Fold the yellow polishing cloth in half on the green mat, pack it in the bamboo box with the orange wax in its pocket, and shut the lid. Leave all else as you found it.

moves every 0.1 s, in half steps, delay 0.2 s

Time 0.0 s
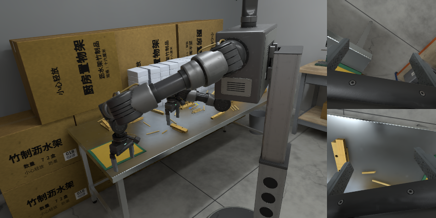C523 R503658574500600500447500415110e577626564 L438663475500600500447500415110e459569424

hold
R498498502
R489496502505496505500
R475490505512490512500
R456482506519484520500
R438470502523478527500e492494521
R424462491528470536500e491492525
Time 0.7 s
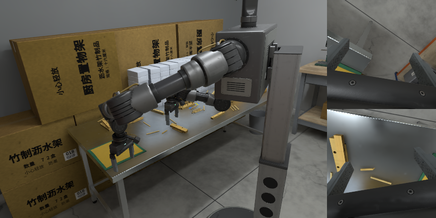C523 R500657574494600505451502413110e576626566 L438663475500600500447500415110e459569424

R414454473528460542500e492490533
R410448448528450546500e490488541
R414446418525440550500e489484547
R427448384517432550500e484480550
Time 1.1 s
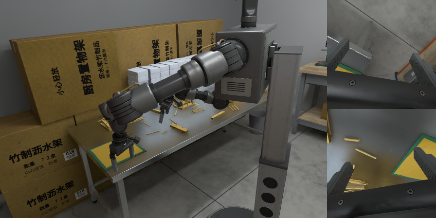C523 R483649571466592520472511405110e574623573 L438663475500600500447500415110e459569424

R444448350507426546500e470468551
R459446325495424538500e446452547
R472446317486430528500e425434540
R492456333481440515500e414422534
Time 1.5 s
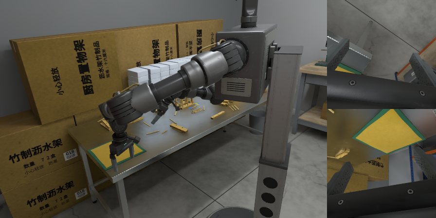C523 R469638546431573504514519403110e567616584 L438663475500600500447500415110e459569424

R513474358484446501500e413410530
R536498391488450488500e417402529
R553520427497456475500e422392526
R565540470505464464500e428388523
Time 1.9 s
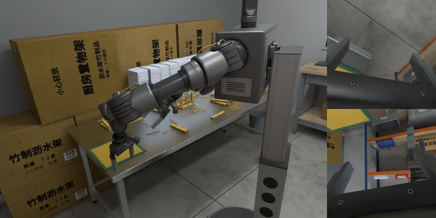C523 R468630514431565468551512415110e550599590 L438663474500600500447500415110e459569424

R567550511512474458500e437388518
R566554548519486453500e446388514
R560548579526496452500e454388507
R554536600529506455500e464396505
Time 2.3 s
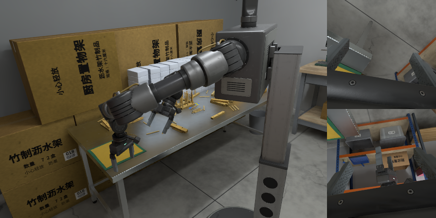C523 R481639509458581458570500429110e537577594 L438663475500600500447500415110e459569424

R545524615532514459500e471406501
R538512617534518464500e478414498
R531500612530520469500e483426495
R524492596527520477500e487438493
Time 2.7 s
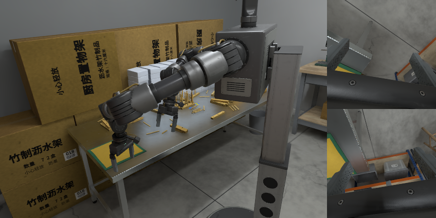C523 R492646530484596478565494424110e531557596 L438663475500600500447500415110e459569424

R517488579522518482500e493448497
R513490558517514487500e491464492
R507492538512508492500e493476493
R503496517
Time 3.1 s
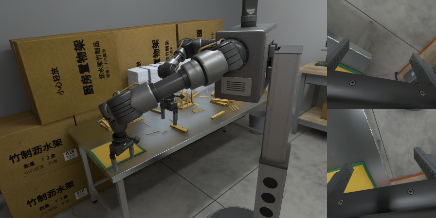C523 R497645549498600496553498415110e529547595 L438663475500600500447500415110e459569424

hold
hold
hold
B502500500
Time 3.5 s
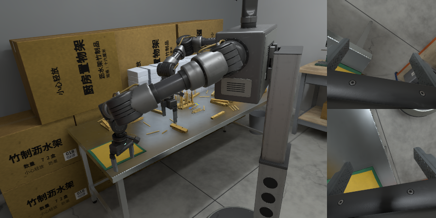C523 R497644552500600500551500414110e529545595 L438663475500600500447500415110e459569423

B509500502
R498500500500502500500 B521500505
R496502501 B533500508
B544500510
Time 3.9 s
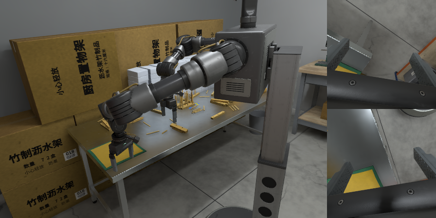C523 R494643553499600500551500414110e525545597 L436662475500600500448500415110e456569425

B553501512
B560501513
B562501513
B564501513
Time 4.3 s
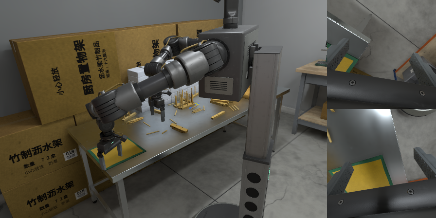C523 R473644561500600500554500416110e503545605 L417663481500600500451500413110e440569431

B563501514
B559501512
B551500511
B542500508
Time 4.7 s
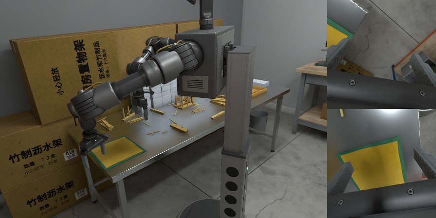C523 R448644569500600500557500418110e476545615 L395663488500600500454500411110e420569438

B531500507
B519500506
hold
hold
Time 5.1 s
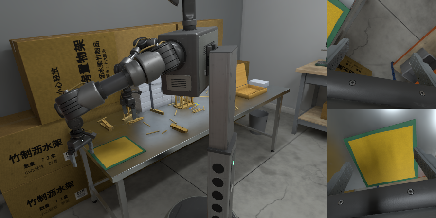C523 R434644574500600500559500419110e462545619 L383663491501600500456500410110e409569442

hold
L502498500
hold
hold
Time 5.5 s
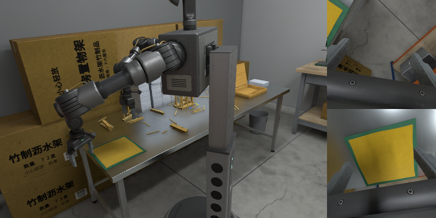C523 R435644573500600500559500419110e461545619 L384662490500600500456500410110e409569442

hold
hold
R502512500500500500480 L504502511500514500488
R502532500500500500460 L505510527500532500475
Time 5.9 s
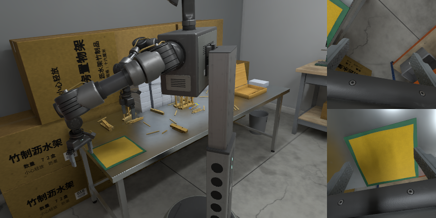C523 R434644573500600500559500419110e461545619 L383663491500600500456500410110e409569442

R502562500500500500461 L508520554500558500500
R500584502500500500460 L510528573500580500465
R502600502500500500470 L512532586500596500500
R504606501500500500478e507574473 L513534590500602500482
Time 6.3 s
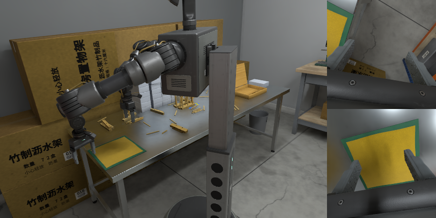C523 R434655573500600500559500419064e462554618 L385666500500600500426500433079e407571450

R504604501e510570471 L515534591500604500500
R502592500e515570476 L515532591502604500487e494504595
R502570500 L515534591502606502500e497502599
R502544500 L513532590502604502495
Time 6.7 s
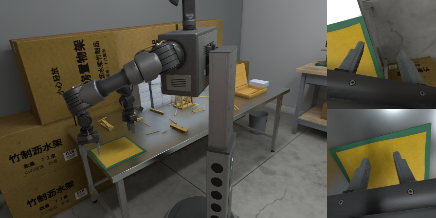C523 R435676574501600500559500419042e464569612 L388674519501600500400501501047e405574469

R500520500 L513532588500600500500
L513530580500592500500
R500500500 L511522561500572502500
L507512538502546502500
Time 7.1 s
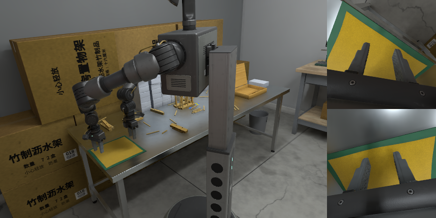C523 R435682574500600500559500419042e465574610 L391681537501600500425501566042e408575491

L502506519502522500500
L501502506500508500500
hold
hold
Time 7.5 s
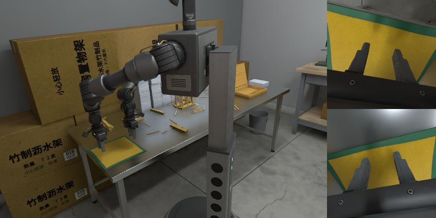C523 R435683574500600500559500419042e465574610 L392682542500600500441500581042e410576497

R490516500500500502500e506518491 L490516498
R482532499e512538480 L482534497
R480546496e516550469 L480548496
R482548499e515550462 L480550498
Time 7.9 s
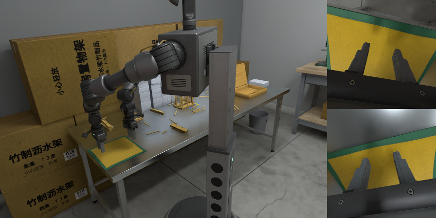C523 R433686573500600500559500419042e466578608 L390686542500600500441500581042e411578499

R488540498e512536468 L488538500
R496524499 L496524499
R500510500
hold
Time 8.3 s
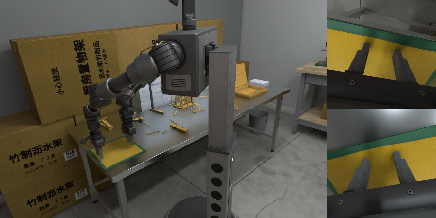C523 R430694573500600500559500419042e469585602 L387694541500600500441500581042e417584505

L500500500
hold
R500500500
R500504498 L500502500
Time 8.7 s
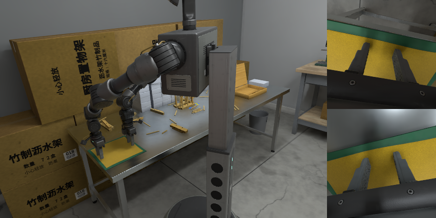C523 R430694573500600500559500419042e469586602 L387694541500600500441500581042e417584505

R500506498 L500506500
R500508498 L500508500
R500506500500500500492 L500508500500498500492
R500508500
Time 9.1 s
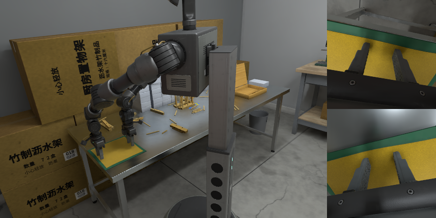C523 R431695573499600500559500419042e469586601 L387695542500600500441500581042e418585506

R500508500500500498490 L500506500500500500490
R497506504500500500490 L500508500500500500490
R499506504500500500490 L500508500500500500490
R500506502500500500490 L500508500500500500490
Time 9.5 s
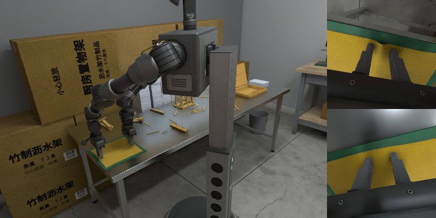C523 R431695573500600500559500419026e469586600 L387695542500600500441500580025e418585506

R500508502502500500490 L502508500500500500490
R500508502500500500492 L502508500500500500492
R500506502500500500493 L502506500500500500495
L500508500
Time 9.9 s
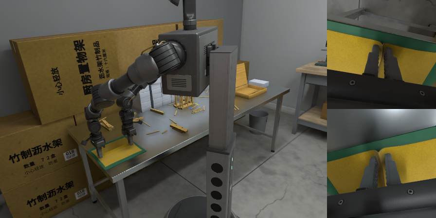C523 R431695573500600500559500419007e469586600 L387695542499600500440499580007e418585506

R500508502500500500495 L500508500
hold
R500506502
hold
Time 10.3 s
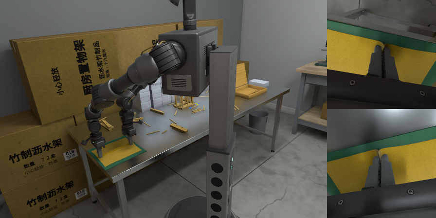C523 R431695573500600500559500419002e469586600 L387695542499600500440499580003e418585506

hold
R497490506502500500500 L497490504502500500500
R494472511504500503500 L494470509504502501500
R486446520507502505500 L487444516507502503500
R485426524509502506500 L486426522509502506500
R482418529511500506500 L481416527511500506500
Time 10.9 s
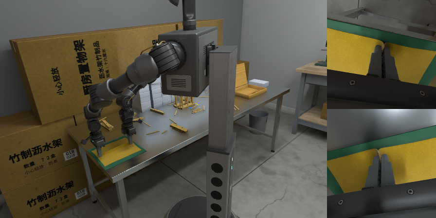C523 R430693574499600501559502419002e468585602 L387692542499600501441498581003e415583503

R477418532511500506500 L478416530511500506500
R472426539509500506500e483442525 L472426537509500506500
R467432546509500506500 L467434546507500505500
R466444550507500503500 L464446550506500503500
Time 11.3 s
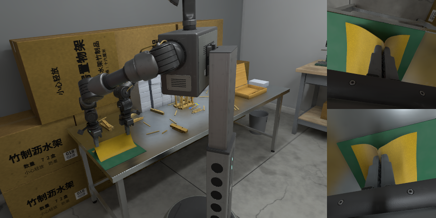C523 R425675580493599509558511419002e464571612 L382674548494599509442489580003e407570496

R467458546506500503500 L467458546506500503500
R480490529504500503500 L480488529
R495518507 L495516507502500502500
R511542484500500498500 L511542484498500500500
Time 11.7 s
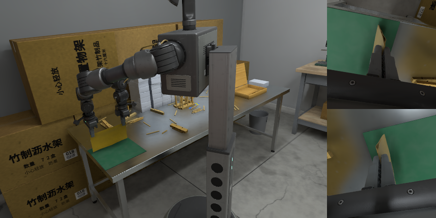C523 R418664590491599513558516420002e463564615 L375664558491599513442484580003e408566502

R520550471496500497500 L520550469496500497500
R528554461494500497500 L528554461494500497500
R530552459493500497500 L530554459493500497500
R532552459493500495500 L533552457493500495500
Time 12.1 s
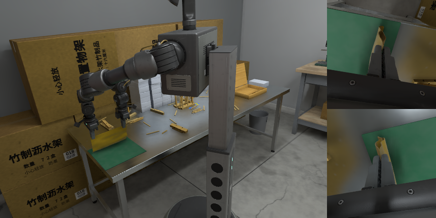C523 R421673586492599512558514420002e464571612 L378672555493599512442486580003e409572501

R532550459493500495500 L530548459493500495500
R531544457493500495500 L531544457493500495500
R530540459493500495500 L530542459493500495500
R530540459493500495500e509526477 L530540459493500495500e506518491
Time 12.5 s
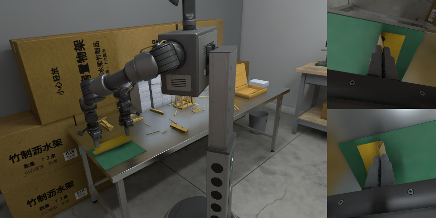C523 R427683578496600507559508419002e467580607 L384683546496600507442492581003e411578497

R530538463493500495510e509524477 L528538463493500495508
R524532470494500497508e508522481 L522532470493500497500
R514522478496500497520 L516522479496500497514
R509512487 L510510490
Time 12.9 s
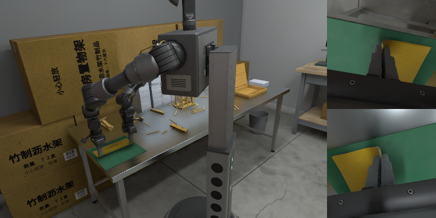C523 R433691570500600502559502419002e468585602 L390691538500600502441499581011e412582495

R505502495498500500516 L505504495500500500506
R502496498 L502496498
R502492498 L503490496
R505482495 L505480493
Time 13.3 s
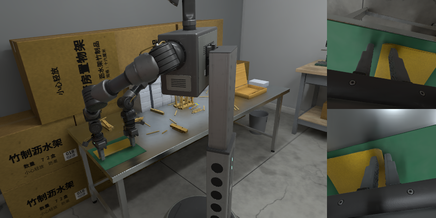C523 R435693567500600500559500419014e469586601 L392693536500600501441500581028e412583494

R508474491 L508476489
R508474489 L506476489
R506480491 L505480493
R503490496 L505488497
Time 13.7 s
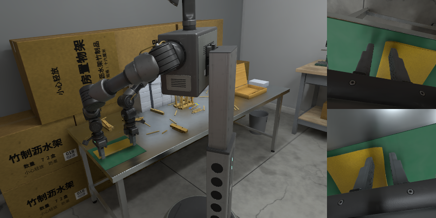C523 R436690566500600500559500419028e468584604 L393689534500600501441500581028e409579490

hold
hold
hold
R500506502 L495508505
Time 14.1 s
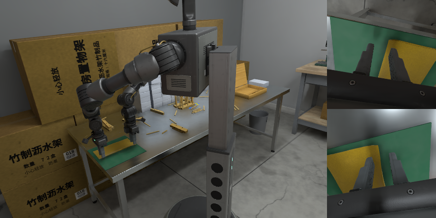C523 R436688565500600500559500419028e468583604 L393687533500600501441500581028e409578488

R497514504 L492516511498500500500
R497524506 L491524513
R497528506 L491528513
R497524504 L495524507
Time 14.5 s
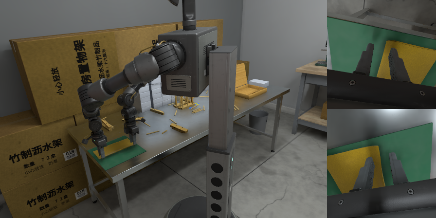C523 R436690565500600500559500419028e468585603 L392690535500600500441500581028e411581493

R498514500 L497516504
L500508498
hold
hold
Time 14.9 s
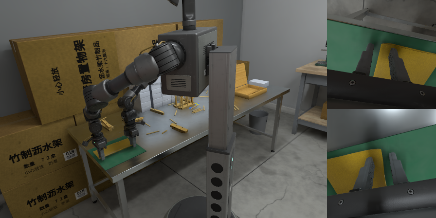C523 R435694566500600500559500419028e469587601 L391694536500600499441501581028e413584496

hold
hold
hold
R500502500 L500502502
R500506500 L500504502
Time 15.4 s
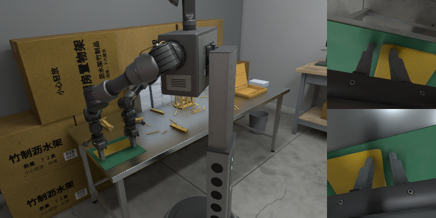C523 R435694566500600500559500419028e469587601 L391694536500600500441501581028e413584496

R502508500 L500506502
R500508500 L500508500
R499508504 L497508504
R497506507 L495506507
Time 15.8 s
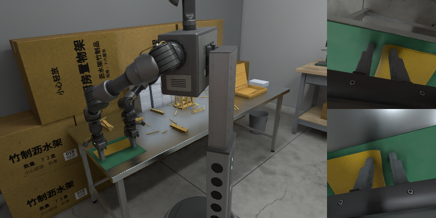C523 R436695566500600500559500419029e470588600 L391695536500600500441500581028e414584497

R494506511 L494506509
R491506513500500500493 L492506511500500500493
R491506515 L492506511
R491504513500500500486 L494504511500500500486
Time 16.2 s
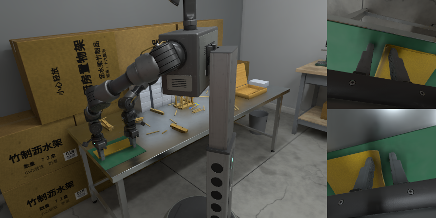C523 R435695567500600500559500419028e470587600 L391695537500600500441500581028e414584499

R492504511 L494504509
R497504507498500500495 L495504503500500498494
R494504509 L495504505
R497504507500500500495 L495504505500500500495
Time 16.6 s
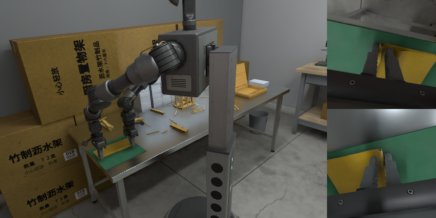C523 R433695569500600501559501419008e469587601 L389695539500600500441500581008e415585501

R495504507 L495504507
R495504507 L495506507
R497506507
R497506507
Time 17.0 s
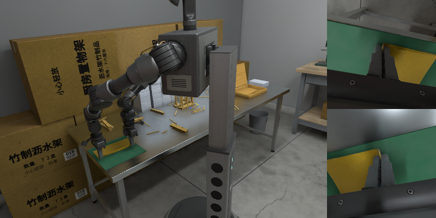C523 R433695570500600500559500419003e469587600 L388695540500600500441500581002e416585503

L497506504
hold
hold
R497492507 L497492504
